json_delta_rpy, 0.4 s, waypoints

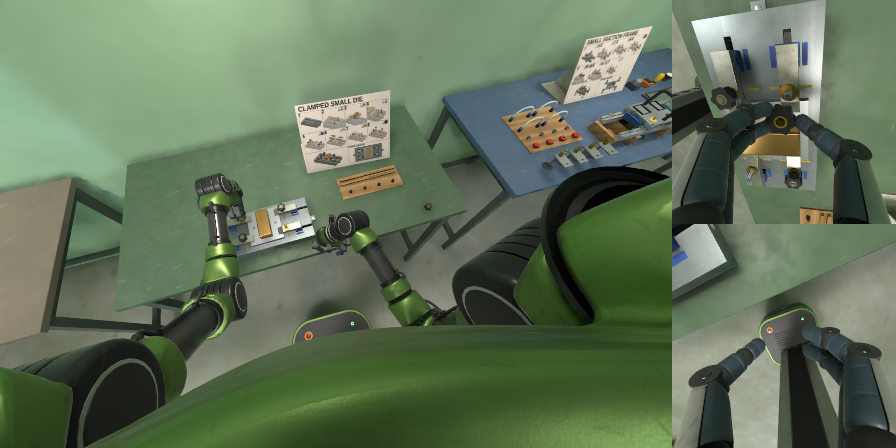R 387 -70 111, 0 0 -100, -26 -97 0, 41, tips 0 -30 146, 12 28 146, -12 29 147. L 621 230 125, -13 2 -99, 98 -13 -13, 23, tips 0 20 144, 12 -20 146, -12 -20 146. Base. Camera 93 -15 957, 42 -11 -90, -25 -97 0

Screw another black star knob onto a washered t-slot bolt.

{"right": {"position": {"x": 0.2, "y": 0.0, "z": 0.0}, "thumb": {"thumb_x": 0.0, "thumb_y": 0.1, "thumb_z": 0.0}, "index": {"index_x": 0.0, "index_y": -0.2, "index_z": 0.0}, "middle": {"middle_x": 0.0, "middle_y": -0.4, "middle_z": -0.1}}, "left": {"position": {"x": 4.0, "y": 12.2, "z": -3.2}, "rotation": {"roll": -0.5, "pitch": 0.2, "yaw": 0.0}, "grip": 0.07, "thumb": {"thumb_x": 0.0, "thumb_y": -5.3, "thumb_z": -1.5}, "index": {"index_x": 0.0, "index_y": 5.3, "index_z": -1.5}, "middle": {"middle_x": 0.0, "middle_y": 4.3, "middle_z": -1.3}}}
